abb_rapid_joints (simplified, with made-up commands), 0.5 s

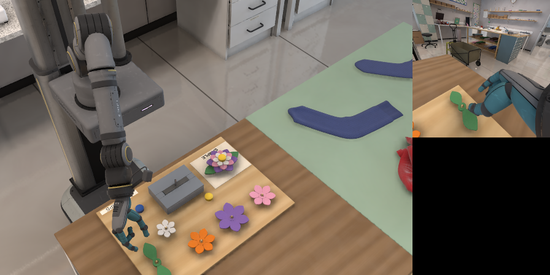R joints 9 35 -13 101 -148 6 -147, 607 -190 98, 57 23 -79, 36 -93 -1, 20, tips 13 17 104, 13 61 105, 5 36 63. Torso joints 540. Base. Camera 1142 -401 1083, -53 42 -74, 63 78 -1
MoveAbsJ [8.6,34.9,-12.8,101.4,-148.1,6.1,-147.3], v10, fine, tool0;
g_MoveTo 19.7;
Set_thumb [13.1,16.6,104.3];
Set_index [12.6,61.4,105.1];
Set_middle [4.9,36.4,62.6];
Set_torso [539.7];
Set_base [0.0,0.0,0.0];

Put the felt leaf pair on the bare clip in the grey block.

MoveAbsJ [15.2,39.4,-5.5,97.4,-153.0,7.3,-147.6], v60, fine, tool0;
g_MoveTo 19.6;
Set_thumb [13.0,16.5,104.4];
Set_index [12.8,61.4,105.4];
Set_middle [4.9,37.2,62.2];
